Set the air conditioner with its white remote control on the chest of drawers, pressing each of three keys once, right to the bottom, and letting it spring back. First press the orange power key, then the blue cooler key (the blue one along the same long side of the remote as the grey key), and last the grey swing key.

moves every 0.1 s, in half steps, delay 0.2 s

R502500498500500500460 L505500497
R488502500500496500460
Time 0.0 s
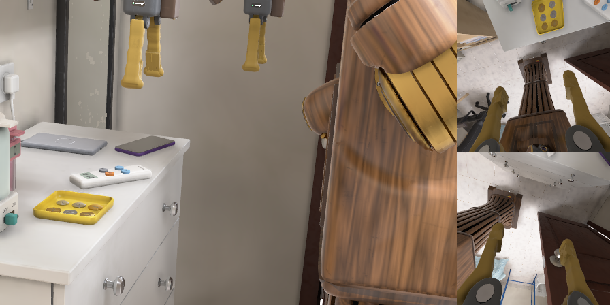C515 R517552583502600499515501599100e546455525 L474550510500600500515500599100e514470447

R462508497500488500460
R428518496500476500460
R400528493500468502460
R384538492500462502460e411552535
R378544491500460502472
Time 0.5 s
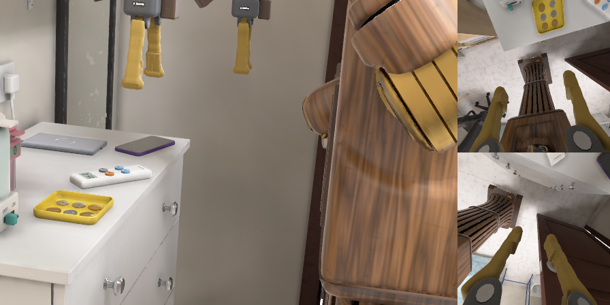C515 R509554583502600499506501600036e543456527 L474550509500600500515500599100e514470447

R376550491502460502500
R378554491501460504500 L504498499
R380558491501460504500
R384564492499460504500e407592545
R388572493499460504500e405604543
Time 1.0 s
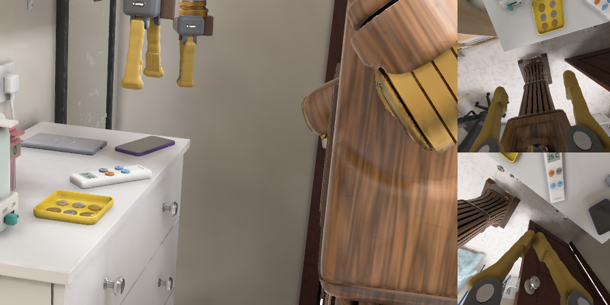C515 R483565580502600500478501597000e529464532 L474550509500600500515500599100e514470447

R394580492499458504500
R406590492499458504500
R418600494501460504500
R440600496501464504500
R464588498501470504500
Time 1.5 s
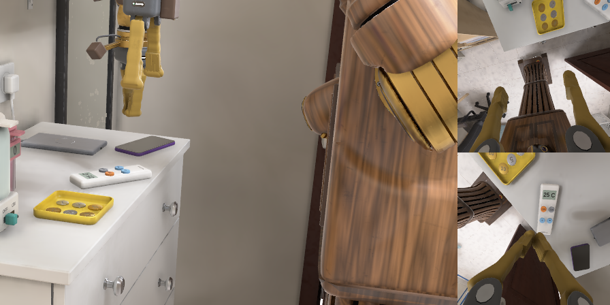C515 R459581578501600499450501586000e514480540 L474550509500600500515500599100e514469447

R486560500500480502500
R498530500
hold
R504500499
hold
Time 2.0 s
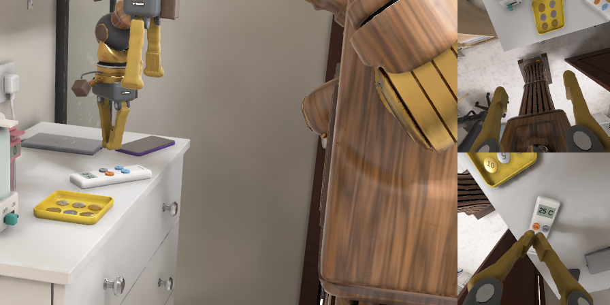C515 R452596578501600500436501577000e507493545 L474550510500600500515500599100e514470447

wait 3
R506496499
hold
R506496499
hold
hold
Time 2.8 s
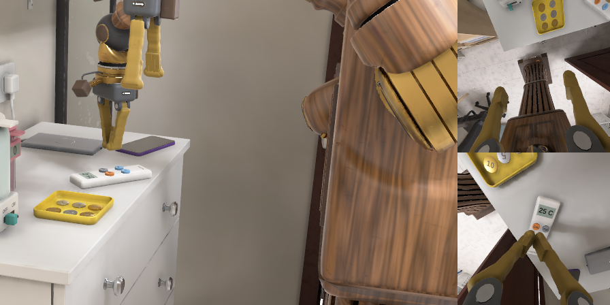C515 R452596578501600500436501577000e507493545 L474550510500600500515500599100e514470447

R504520499
R504540501
R504556501
R504556503
R504544501
R504532499e481564505
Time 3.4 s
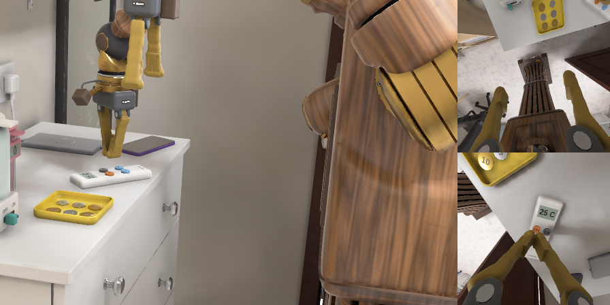C515 R452601578501600500436501576000e506497546 L474550510500600500515500599100e514470447

R504524499e484558499
R504520499
hold
R504504499
R506490499
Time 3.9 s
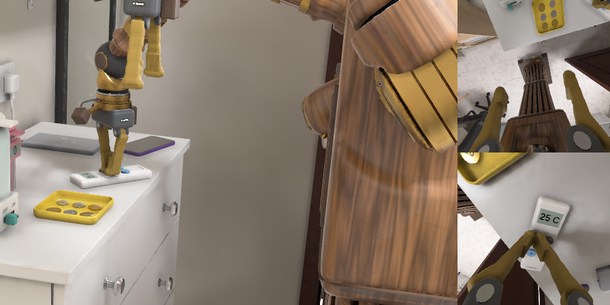C515 R452609578501600500436501577000e504503547 L474550509500600500515500599100e514470447

R506476503
R508468522
R513472545
R515488564
R515500567
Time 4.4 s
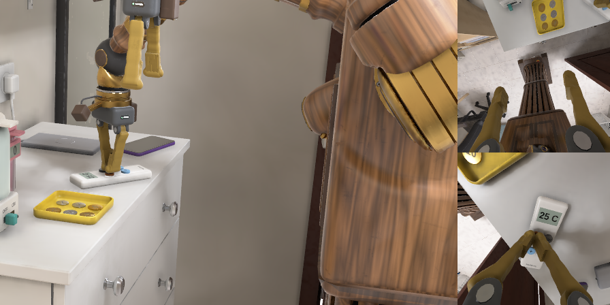C515 R452607579501600500436501576000e504501547 L474550509500600500515500599100e514470447

R512506549
R510502524
hold
hold
hold
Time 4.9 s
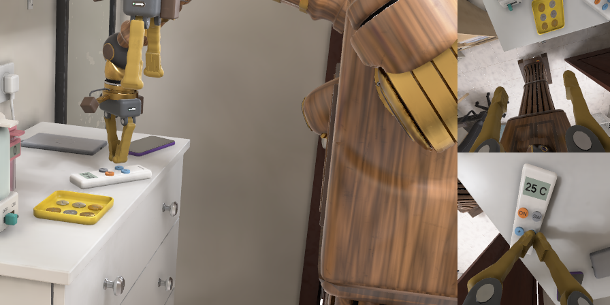C515 R454606590501600499436501576000e505502555 L474550510500600500515500599100e514470447

hold
hold
hold
R504506499
R502516498
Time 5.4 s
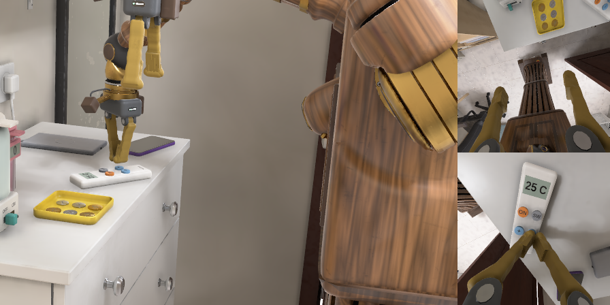C515 R454606591501600500436501577000e505502555 L474550510500600500515500599100e514470447

R504522499
R504520499
R506514499
R506504499
R506490499
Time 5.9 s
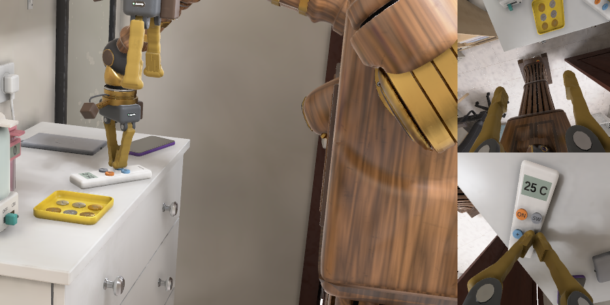C515 R453609590501600500436501576000e505505555 L474550510500600500515500599100e514470447

R502476498
R492468488
R480472476
R469488468
R465500468
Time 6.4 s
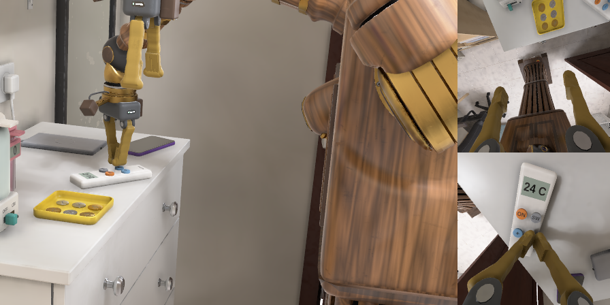C515 R453607590501600500436501577000e505503555 L474550510500600500515500599100e514470447

R478506476
hold
hold
hold
hold
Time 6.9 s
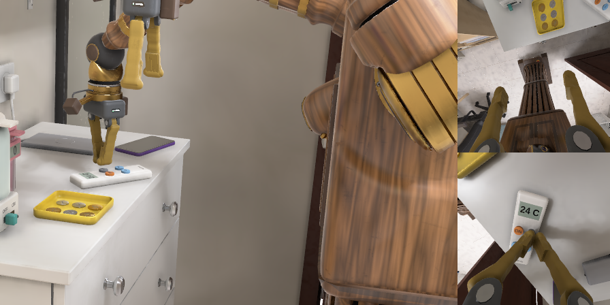C515 R447606585501600500436501577000e503506551 L474550510500600500515500599100e514470447

R506506499
R506514499
R506522499
R504522499
hold
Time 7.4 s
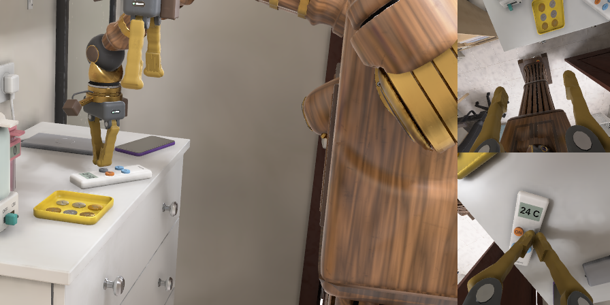C515 R447607585501600500436501576000e503507551 L474550509500600500515500599100e514470447

R506504499
R506490499
R506476499
R506474499
hold
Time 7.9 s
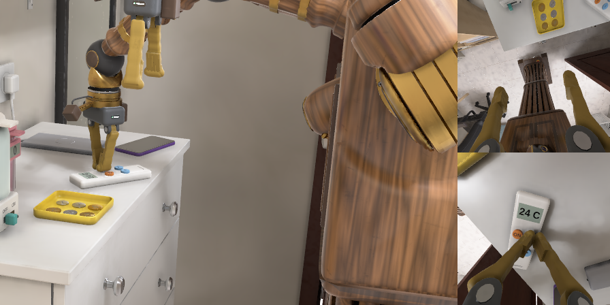C515 R447609585501600500436501576000e503508552 L474550509500600500515500599100e514470447

R509492497
hold
hold
R509474497500500502540
R513450496500500502540e497506493
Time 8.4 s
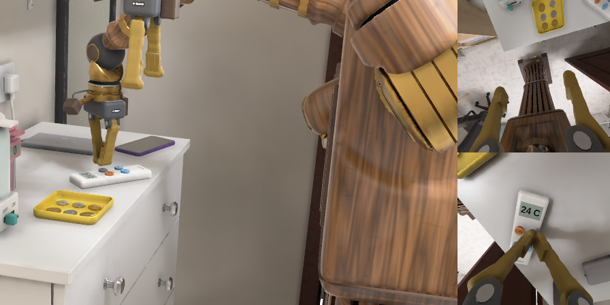C515 R447606585501600500436501577000e504506552 L474550510500600500515500599100e514470447

R525420494500500502540
R538406492500500500540
R544396491500500500540
R544396493500500500540
R529408495500500500534
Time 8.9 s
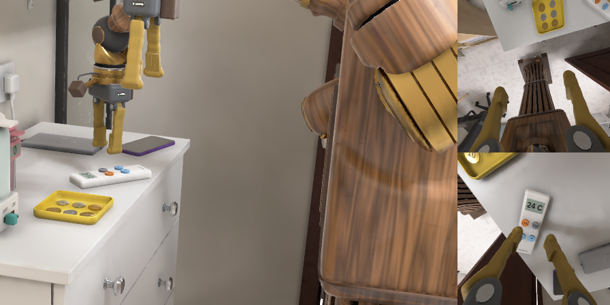C515 R450596584500600500436500576050e506496549 L474550509500600499515500599100e514470447

R514426498
R504456501500500498500
R502478500
hold
hold
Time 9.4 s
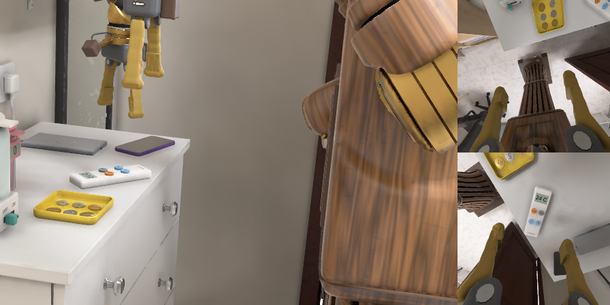C515 R454578584499600500435500576100e513483546 L474550509500600500515500599100e514470447

hold
hold
hold
hold
hold
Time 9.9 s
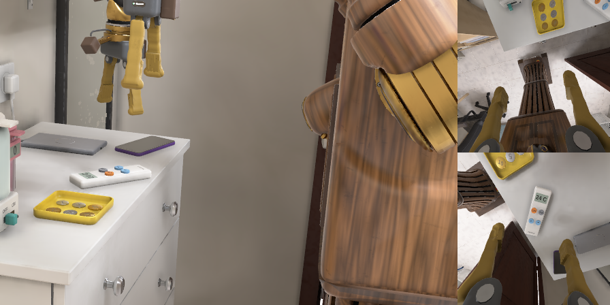C515 R454577584500600500435500576100e513483545 L474550510500600500515500599100e514470447

hold
hold
hold
hold
hold
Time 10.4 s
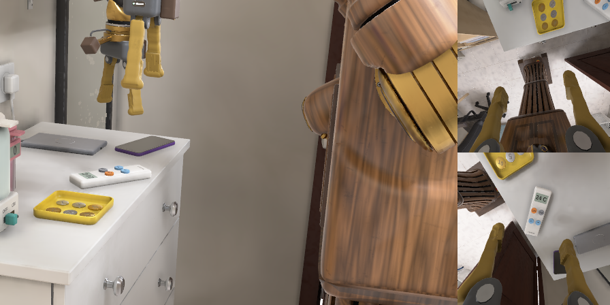C515 R454577584500600500435500576100e513483545 L474550510500600500515500599100e514470447

hold
hold
hold
hold
hold
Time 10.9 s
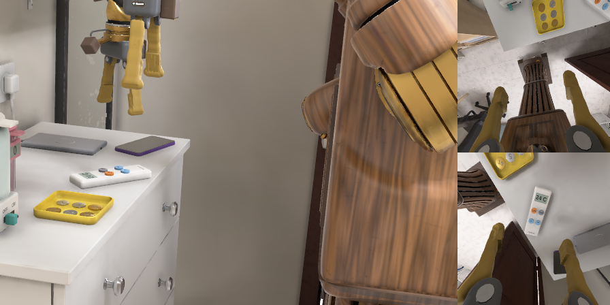C515 R454577584500600500435500576100e513483546 L474550510500600500515500599100e514470447

hold
hold
hold
hold
hold
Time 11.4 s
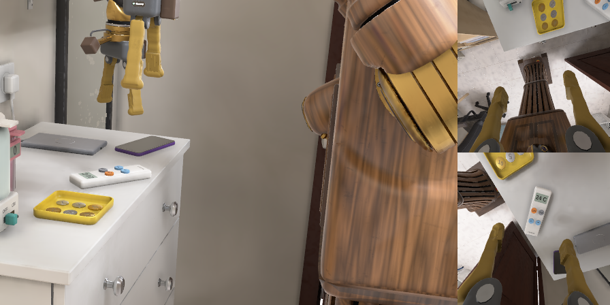C515 R454577584500600500435500576100e513483546 L474550510500600500515500599100e514470447

hold
hold
hold
hold
hold
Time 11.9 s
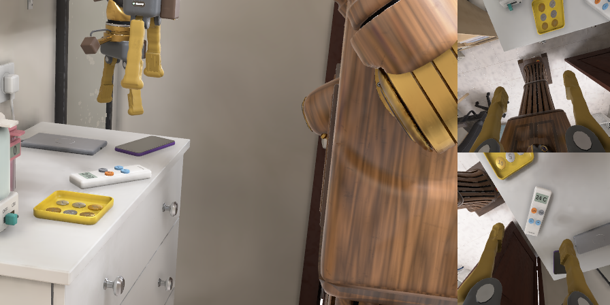C515 R454577584500600500435500576100e513483546 L474550510500600500515500599100e514470447

hold
hold
hold
hold
hold
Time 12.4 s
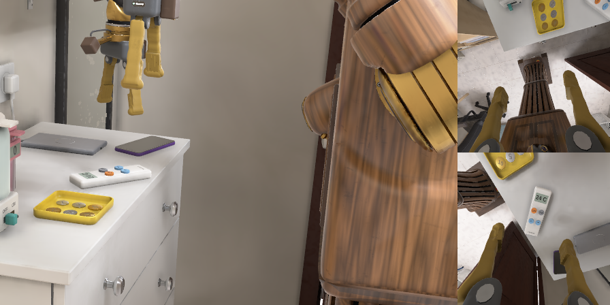C515 R454577584500600500435500576100e513483546 L474550510500600500515500599100e514470447

hold
hold
hold
hold
hold
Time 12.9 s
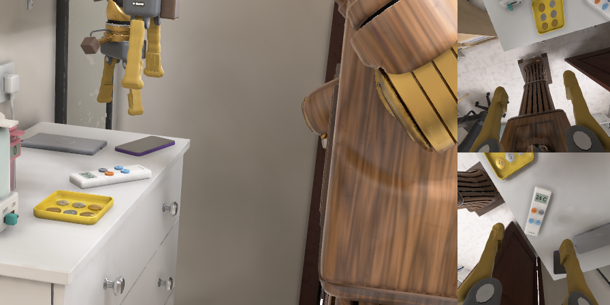C515 R454577584500600500435500576100e513483546 L474550510500600500515500599100e514470447

done
